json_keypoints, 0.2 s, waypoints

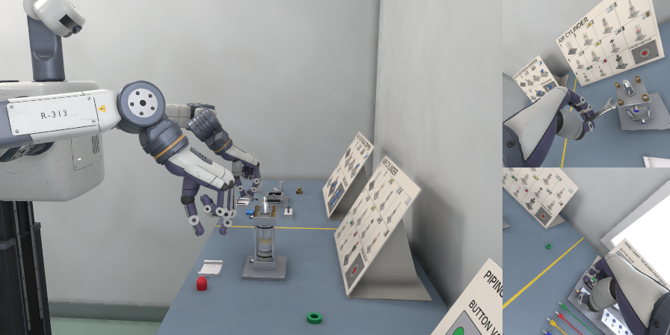R 500 -370 272, 0 0 -100, 98 17 0, 12, tips 15 28 124, 16 66 126, 7 44 74, -10 40 66, -22 39 60. L 506 168 191, 4 1 -100, -92 -38 -4, 6, tips 15 -35 125, 24 -56 126, 7 -55 125, -10 -43 56, -22 -42 51. Base. Camera 629 -1068 517, -9 98 -20, 100 9 -1
{"right": {"points": [500.8, -370.8, 392.5, 484.6, -373.3, 272.5, 516.0, -367.7, 272.4], "thumb": [15.1, 27.8, 124.2], "index": [15.5, 65.9, 125.6], "middle": [6.5, 43.6, 73.8], "ring": [-10.3, 40.3, 65.6], "little": [-21.5, 39.0, 59.7]}, "left": {"points": [501.2, 166.9, 310.8, 493.7, 163.0, 190.4, 517.7, 172.8, 191.4], "thumb": [14.9, -34.6, 124.9], "index": [24.3, -56.0, 125.8], "middle": [7.3, -54.9, 125.5], "ring": [-10.0, -43.0, 56.2], "little": [-21.8, -41.5, 51.2]}, "base": [0.0, 0.0, 0.000]}

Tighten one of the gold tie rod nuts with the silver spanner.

{"right": {"points": [501.1, -370.3, 393.0, 485.2, -372.8, 273.0, 515.9, -367.3, 272.9], "thumb": [15.0, 27.7, 124.2], "index": [15.4, 65.8, 125.5], "middle": [6.5, 43.1, 73.3], "ring": [-10.3, 40.3, 65.7], "little": [-21.2, 39.0, 59.7]}, "left": {"points": [497.0, 166.7, 292.3, 492.5, 163.9, 172.0, 510.7, 172.1, 172.8], "thumb": [16.0, -50.8, 119.8], "index": [22.9, -50.8, 124.1], "middle": [5.3, -44.0, 119.5], "ring": [-10.1, -43.3, 56.1], "little": [-21.1, -40.6, 51.9]}, "base": [0.0, 0.1, 0.000]}
